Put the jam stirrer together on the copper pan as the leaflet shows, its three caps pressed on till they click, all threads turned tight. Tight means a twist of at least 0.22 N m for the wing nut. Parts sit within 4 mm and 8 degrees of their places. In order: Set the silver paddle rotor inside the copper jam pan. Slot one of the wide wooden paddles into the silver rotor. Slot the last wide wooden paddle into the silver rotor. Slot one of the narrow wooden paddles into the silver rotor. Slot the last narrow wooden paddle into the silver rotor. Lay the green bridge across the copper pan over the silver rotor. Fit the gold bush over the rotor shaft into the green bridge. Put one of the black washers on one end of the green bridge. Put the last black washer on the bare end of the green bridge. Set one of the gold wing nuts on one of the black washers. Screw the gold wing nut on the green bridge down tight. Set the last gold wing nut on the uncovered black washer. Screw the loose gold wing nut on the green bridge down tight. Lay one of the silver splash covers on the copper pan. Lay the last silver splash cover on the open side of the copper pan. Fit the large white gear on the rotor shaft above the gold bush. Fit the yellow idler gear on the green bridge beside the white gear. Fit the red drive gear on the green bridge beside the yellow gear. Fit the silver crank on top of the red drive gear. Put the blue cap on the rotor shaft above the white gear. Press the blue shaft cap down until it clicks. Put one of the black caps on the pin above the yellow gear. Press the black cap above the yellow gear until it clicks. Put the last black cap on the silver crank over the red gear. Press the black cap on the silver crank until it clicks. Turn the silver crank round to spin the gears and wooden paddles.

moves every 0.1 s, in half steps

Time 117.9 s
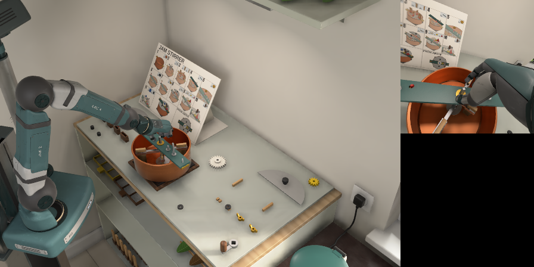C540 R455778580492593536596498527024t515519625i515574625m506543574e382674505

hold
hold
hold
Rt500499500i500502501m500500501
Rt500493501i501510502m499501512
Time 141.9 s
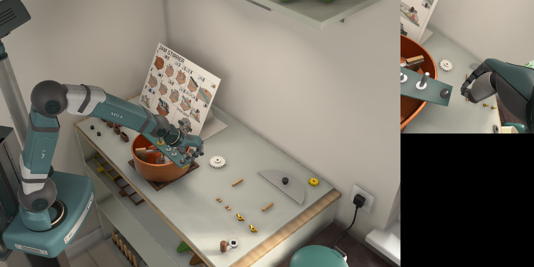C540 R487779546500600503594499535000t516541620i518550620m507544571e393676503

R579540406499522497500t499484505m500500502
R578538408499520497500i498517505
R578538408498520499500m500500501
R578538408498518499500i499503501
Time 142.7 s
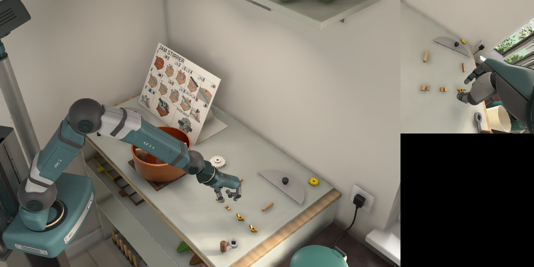C540 R518795511502600501600498509016t515525624i515569626m507544574e417688497

R577540410498516499500
R577538410499514497500
R569534417499512497500
R545524445499508497500
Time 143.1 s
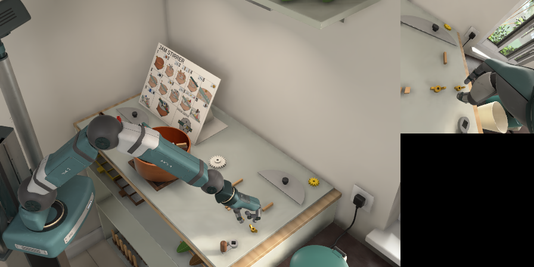C540 R532802494503600500600497499016t515525624i515569626m507544574e429698491

R518510475
hold
hold
R511522506500498500500
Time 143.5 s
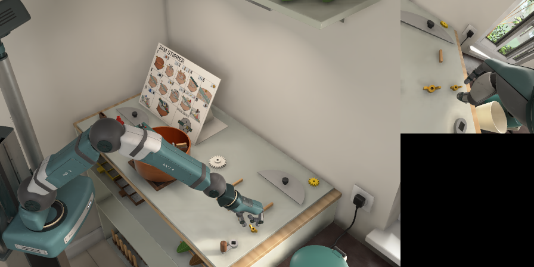C540 R533802493503600500600497499016t515525624i515569626m507544574e430700490

R518542512
R515548510500498500500
R505536503
R500520500
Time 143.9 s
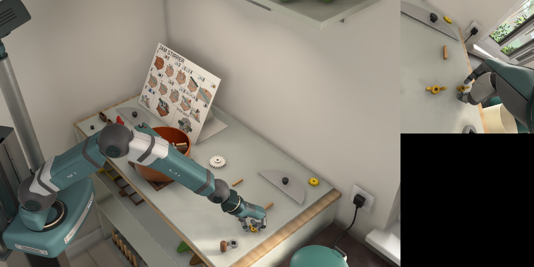C540 R536811494503600500600497500016t515525624i515569626m507544574e435706491

R500508500
Rt500501500
hold
Rt500506500i500494500
hold
Ri500493500
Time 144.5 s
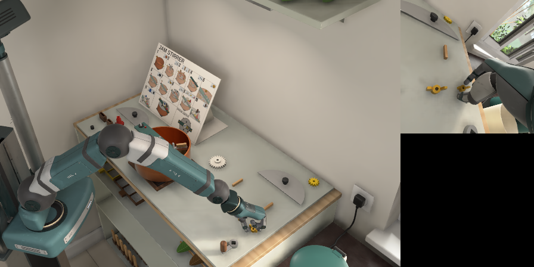C540 R536811494503600500600497500013t515526625i515565626m507544574e435706491

Rt500506500i500493500
Rt501506500i501494500
Rt500507500i501493500
Rt500509499i501493499
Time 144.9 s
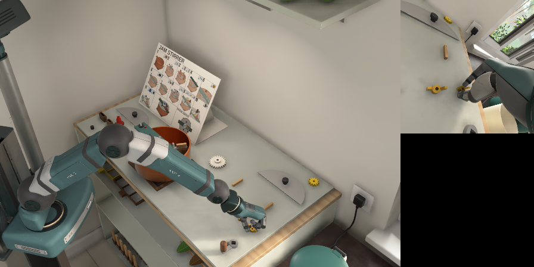C540 R536811494503600500600497500007t515529626i516558626m507544574e435706491

Rt500509499i501492499
Rt501508498i501494498
Rt501512496i501490496m500500498
Rt502517494i503486494m500500497
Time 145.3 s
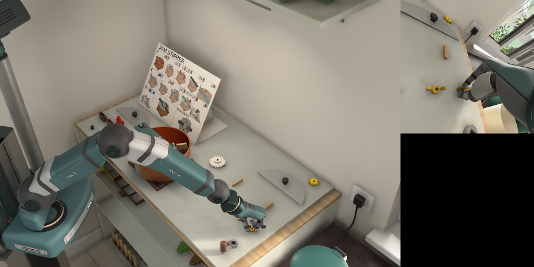C540 R536811494503600500600497500005t515530626i516556626m507544574e435706491

Rt502519494i503486494
R498500504t502518495m500500497
R481476519500496500500m500500497
R461448540500492500500t502515496i501488496m500500497
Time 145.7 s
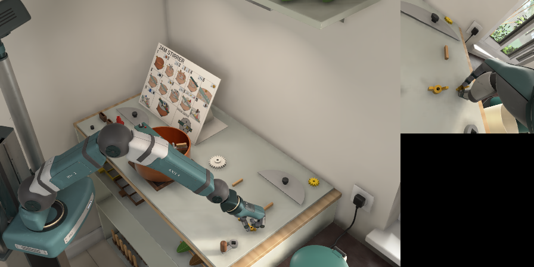C540 R534810496503600500600497501003t514532625i517556626m507544570e434704492

R442438558500490500500t502510497i500491497m500500497
R430448567500488500500t502508498i500492498m500500497
R428458572500486500500t502509498i501490497m500500497
R427458574500486500500t502511497i502488496m500500497
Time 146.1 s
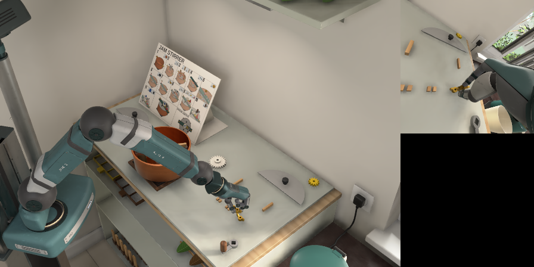C540 R521799508504600500600496509003t515532625i516557626m507544566e422692496

R426456576500484500500t502512496i502487495
R426458576499484502500t502514496i502486495m500501498
R427458577501484503500t502516496i502486495
R427458577501484503500t502516495i502485494
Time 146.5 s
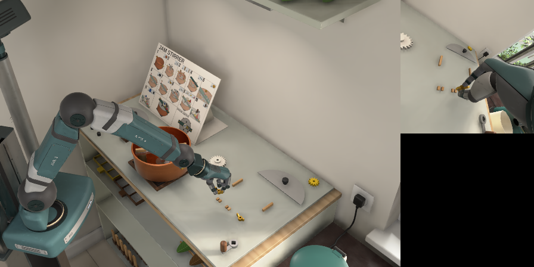C540 R507790523504600500598496520003t515532625i516556626m507545564e410684500

R426458576499482502500m500500499
R426458576500480500500
R427458577500480500500
R427460579501480503500
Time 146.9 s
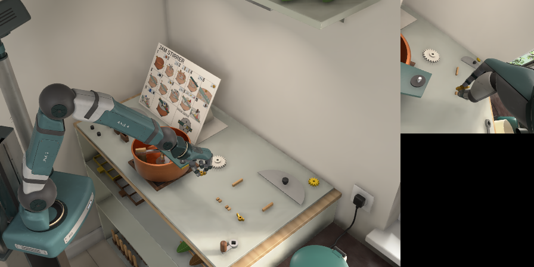C540 R492782538504600501594496533003t515532625i516555626m507545563e397677501

R425460578501480503500
R430460572502480501500
R454474548
R481490524
